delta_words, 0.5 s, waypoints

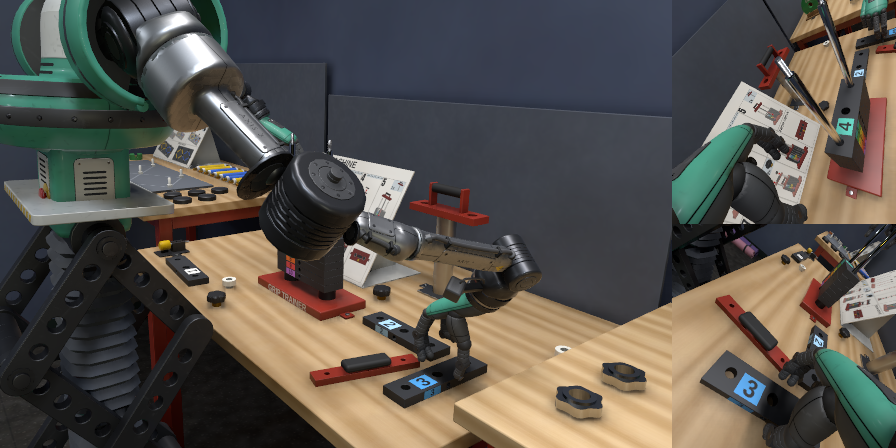R 179 444 829, -1 100 -1, -59 0 81, 56, tips 15 11 124, 23 83 125, 6 83 125, -10 40 66, -21 39 60. L -127 233 1345, 0 100 -1, -99 0 14, 65, tips 15 -7 125, 24 -87 125, 7 -86 126, -10 -40 66, -21 -39 60. Base. Camera 483, 0 25 97, 100 -2 0

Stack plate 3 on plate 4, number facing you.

R left 4 down 24 tipaway 0 close 10t500508500i500497500m501498500r500501500l500500500 L right 0 open 1t500500500i500500500m500500500r500500499l500500500 B500500500
